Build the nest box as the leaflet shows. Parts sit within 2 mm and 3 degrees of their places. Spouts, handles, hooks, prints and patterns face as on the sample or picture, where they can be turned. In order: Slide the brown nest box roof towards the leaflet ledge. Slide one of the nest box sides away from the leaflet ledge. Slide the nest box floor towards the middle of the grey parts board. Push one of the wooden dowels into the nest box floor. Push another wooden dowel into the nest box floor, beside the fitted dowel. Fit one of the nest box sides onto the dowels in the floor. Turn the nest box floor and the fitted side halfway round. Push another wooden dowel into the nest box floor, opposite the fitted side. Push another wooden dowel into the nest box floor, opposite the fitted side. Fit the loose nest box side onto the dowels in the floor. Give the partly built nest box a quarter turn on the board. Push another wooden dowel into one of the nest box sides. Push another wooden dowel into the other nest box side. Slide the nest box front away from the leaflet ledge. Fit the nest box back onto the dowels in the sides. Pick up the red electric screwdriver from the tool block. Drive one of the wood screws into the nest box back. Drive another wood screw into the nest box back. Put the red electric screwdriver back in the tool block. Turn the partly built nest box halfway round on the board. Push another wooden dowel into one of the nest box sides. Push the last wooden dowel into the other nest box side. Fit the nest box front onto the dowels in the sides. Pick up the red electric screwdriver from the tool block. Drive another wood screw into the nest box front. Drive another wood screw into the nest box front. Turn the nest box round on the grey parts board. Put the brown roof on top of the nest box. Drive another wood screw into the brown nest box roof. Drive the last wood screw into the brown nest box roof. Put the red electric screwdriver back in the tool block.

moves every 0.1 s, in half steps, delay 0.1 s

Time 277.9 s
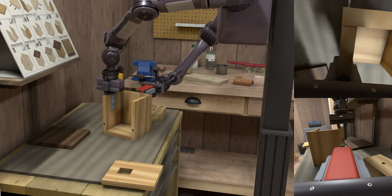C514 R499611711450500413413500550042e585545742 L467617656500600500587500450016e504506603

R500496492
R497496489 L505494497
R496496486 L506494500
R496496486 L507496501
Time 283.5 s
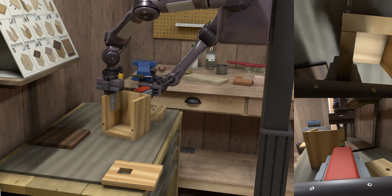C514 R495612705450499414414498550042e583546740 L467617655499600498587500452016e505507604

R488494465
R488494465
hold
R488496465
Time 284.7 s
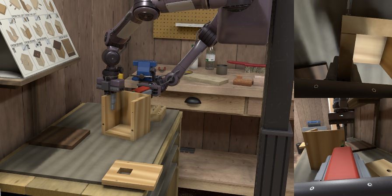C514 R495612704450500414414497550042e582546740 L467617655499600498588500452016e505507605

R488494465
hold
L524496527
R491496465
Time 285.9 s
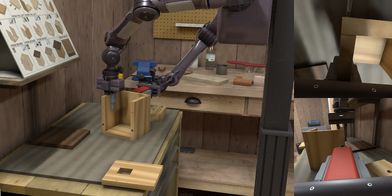C514 R494612703450500414414497550042e582546740 L467617656499600497588500452016e505507605

R490494464 L526496528
hold
hold
R488494465
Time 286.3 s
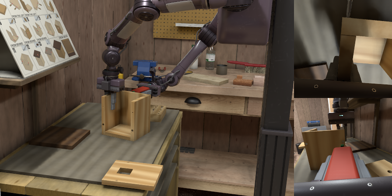C514 R494612703449500414414497550042e582546740 L467617656499600497588500452016e505507605

hold
hold
hold
hold
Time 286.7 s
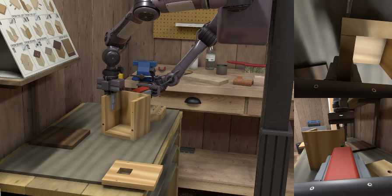C514 R494612703450500414414497550042e582546740 L467617656499600497588500452016e505507605

hold
hold
hold
hold
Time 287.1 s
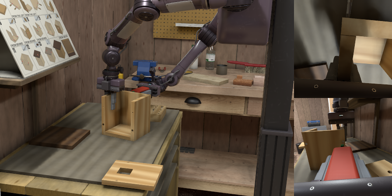C514 R494612703450500414414497550042e582546740 L467617656499600497588500452016e505507605

hold
hold
R490494467
hold
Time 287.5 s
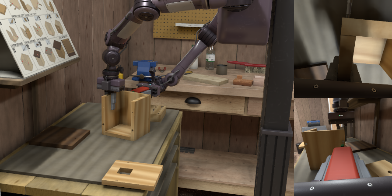C514 R494612703450500414414497550042e582546740 L467617656499600497588500452016e505507605

L524496527
R490494467
hold
hold
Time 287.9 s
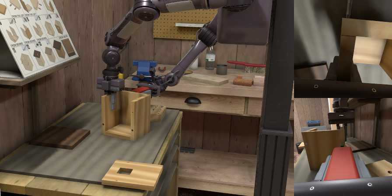C514 R494612703450500414414497550042e582546740 L467617656499600497588499452016e505507605

hold
L524496527
hold
hold
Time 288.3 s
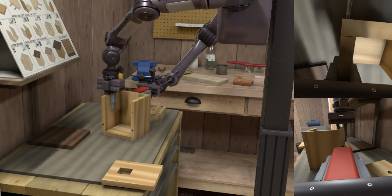C514 R494612703450500414414497550042e582546740 L467617656499600497588499452016e505507605

R491494465
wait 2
R490494467
L524496527
hold
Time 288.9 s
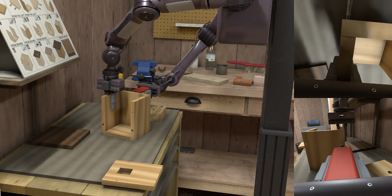C514 R494612702449500414414497551042e582546740 L467617656499600497588500452016e505507605

hold
R490494464 L524496527
hold
hold
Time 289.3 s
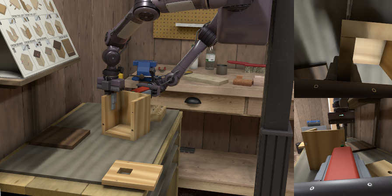C514 R494612702450500414414497550042e582546740 L467617656499600497588499452016e505507605

hold
hold
hold
L524496527
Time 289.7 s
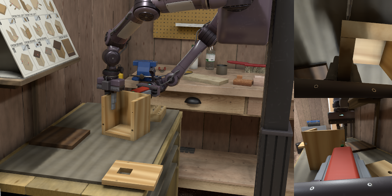C514 R494612702449500414414497550042e582545740 L467617656499600497588499452016e505507605

R490494467
R491494468 L522496523
R494494473 L521496519
R498494482 L515496511
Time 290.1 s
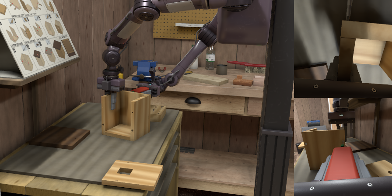C514 R494612702450500414414497550042e582545740 L468617656499600497588500452016e505507605

R502494491 L510496504
R509494505 L506496500
R512492519500500494500 L503498494e501496501
R507480531502500489500 Le503498500
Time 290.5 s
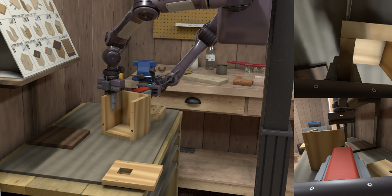C514 R495611703450500413413499550042e583545741 L468616656499600499587500450016e505506604

R496466537506498481500 L503498494
R479448535508496470500
R469436531512498460500
R466434526516500455500
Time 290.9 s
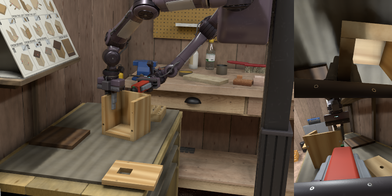C514 R493605711452510413414511549042e583535749 L468616656500600499587500450016e504506604

R467440519516502455500
R468444512516506455500 L504498498503508500500
R471450506518510457500 L509498505501516499500
R473454500519512458500 L515498516503532500500e505508518
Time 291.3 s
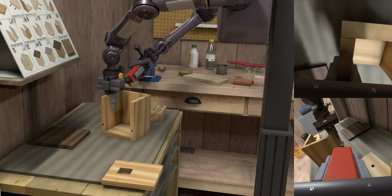C514 R486593715458536417423534554042e579515757 L468616656500600499586500448016e504505604

R474460496519514458500 L521498524504546498500e507512517
R475464491520516459500 L527498527504554498500e507512517
R478468488523518462500 L533498527504560498500
R481472488525520463500 L537498522503562497500
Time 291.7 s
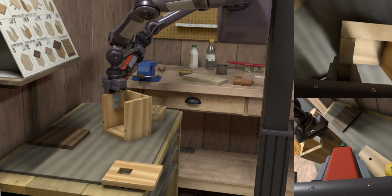C514 R480585715466560428443547567042e574502758 L471616661499600499565500424016e505506607

R484476488525522463500 L536496519503560497500e506504511
R482480490525524466500 L540496515503560497500
R482484490527524467500 L540496509503560497500e500500503
R485488492530524470500 L540496506503562497500e500496503
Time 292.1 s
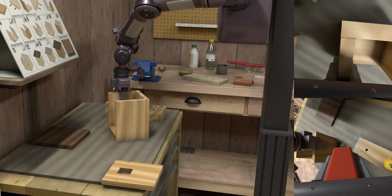C514 R475580714475581447469545584042e566494754 L479616666499600500523500403016e506505608

R486490495530526473500 L541496502503562497500
R486496498530528473500 L544496499501562499500
R487498499530528476500 L542498495501562499500
R487502502531528477500 L539496489501560499500e495494493
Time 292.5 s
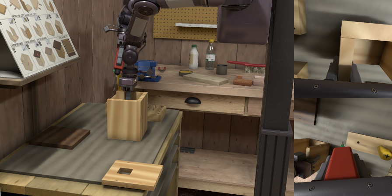C514 R471579713488596474499526596042e550487741 L489616667499600501470500405016e505500608

R489506503530528479500 L540496485503560497500
R492512500526522483500 L536496478500560497500
R497518500521516489500 L534496477500562497500e495492490
R501520501512510495500 L533496476500562497500e494496486
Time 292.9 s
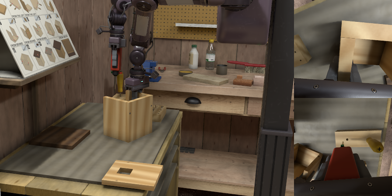C514 R468581714499600494518506598042e540487729 L495616664499600502434500425016e504498606

R503516500 L531496471498562496500e493498483
R504508498e491512486 L525496469497560497500e493498481
Re492502485 L521496465499560499500e490500478
L515496462499562499500e493500475
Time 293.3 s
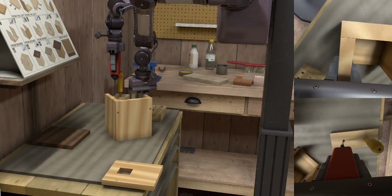C514 R468585715501600499522501597042e538490725 L501616659500600502407501463016e503497601

L511498461497562500500e494506473
L507498463497560500500e496502475
L502498462497558500500e496504475
L500496465496558499500e495514463
